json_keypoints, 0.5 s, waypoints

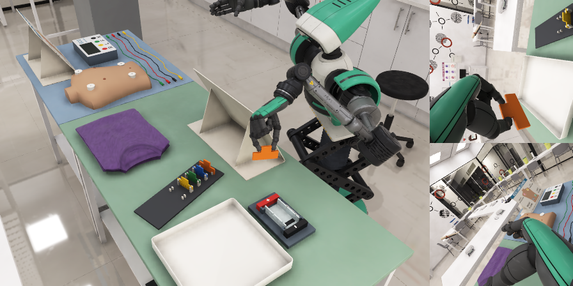R 478 -197 451, 70 67 -24, 69 -72 2, 96, tips 15 -12 123, 21 106 124, 4 106 125, -13 107 122, -28 104 102. L 485 498 314, 2 63 -78, -100 3 -1, 14, tips 15 -26 124, 15 -66 126, 6 -45 62, -10 -42 56, -22 -42 51. Base. Camera 765 1298 987, -13 -77 -62, -99 16 1
{"right": {"points": [394.1, -276.9, 479.6, 438.2, -154.7, 449.6, 518.6, -238.3, 451.5], "thumb": [14.9, -12.0, 123.1], "index": [21.1, 105.7, 124.2], "middle": [3.9, 106.3, 125.3], "ring": [-12.6, 106.7, 121.6], "little": [-28.2, 104.4, 102.2]}, "left": {"points": [482.7, 422.8, 407.7, 468.3, 498.3, 314.0, 502.6, 497.4, 314.3], "thumb": [15.1, -26.0, 124.5], "index": [15.3, -65.9, 125.6], "middle": [6.4, -44.8, 62.3], "ring": [-9.9, -42.5, 56.1], "little": [-21.9, -41.6, 51.4]}, "base": [0.0, 0.0, 0.000]}

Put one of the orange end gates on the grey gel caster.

{"right": {"points": [394.0, -276.8, 479.6, 438.2, -154.7, 449.6, 518.5, -238.4, 451.5]}, "left": {"points": [424.2, 480.6, 265.8, 390.4, 548.6, 172.3, 409.4, 555.1, 172.3], "thumb": [16.1, -37.5, 122.2], "index": [16.3, -54.0, 122.6], "ring": [-10.0, -42.4, 56.2], "little": [-21.1, -40.8, 52.1]}, "base": [0.1, -0.2, 0.000]}
